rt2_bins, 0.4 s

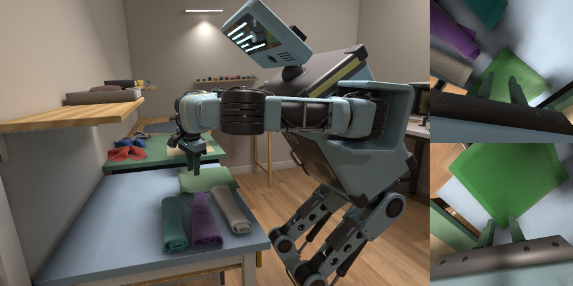R 490 -246 849, 0 16 -99, 44 89 15, 30. L 496 -41 849, -1 -15 -99, 43 -89 13, 33. Base. Camera 571 801 1162, -18 -95 -25, -98 20 -5

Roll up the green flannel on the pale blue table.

0 153 122 115 127 119 182 185 151 132 115 131 119 74 179 128 128 128
